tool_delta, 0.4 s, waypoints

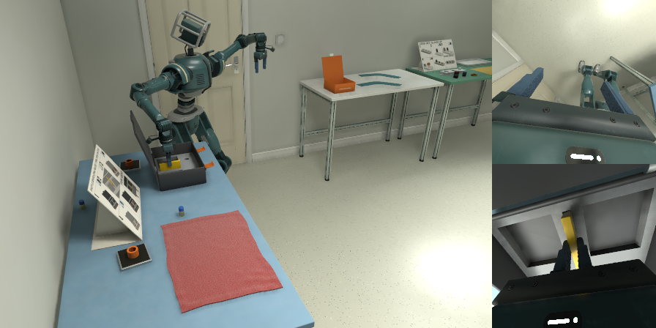R -423 880 1747, 1 100 0, -32 1 95, 13. L 84 611 2608, 0 100 0, -46 0 -89, 110. Base. Camera 945, -1 46 89, 100 3 0

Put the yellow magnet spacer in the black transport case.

R500500510500500500487 L500500500 B500500500
